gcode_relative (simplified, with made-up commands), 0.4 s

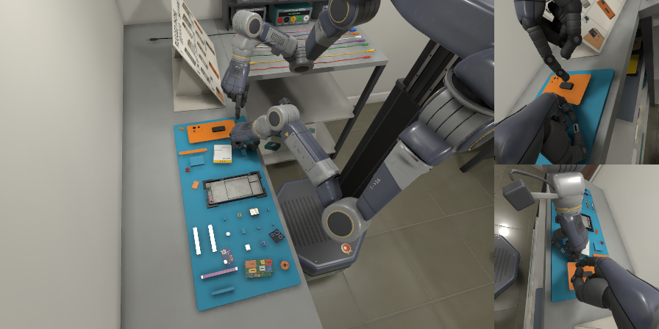R 374 -229 894, -11 -15 -98, 56 81 -19, 0, tips 33 78 94, 29 110 121, 5 40 64, -10 37 59, -22 38 55. L 388 -104 805, 0 0 -100, -76 65 0, 9, tips 17 -29 107, 18 -64 108, 7 -43 75, -10 -40 66, -21 -39 59. Base. Camera 553 447 1518, -18 -55 -82, -97 24 5

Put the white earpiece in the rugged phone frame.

T2 G91 G1 X0.0 Y0.0 Z0.0 A0.0 B0.1 C-0.4 S2.7
T2 M100 (thumb) 0.0 -4.9 0.7
T2 M100 (index) 0.7 4.9 0.1
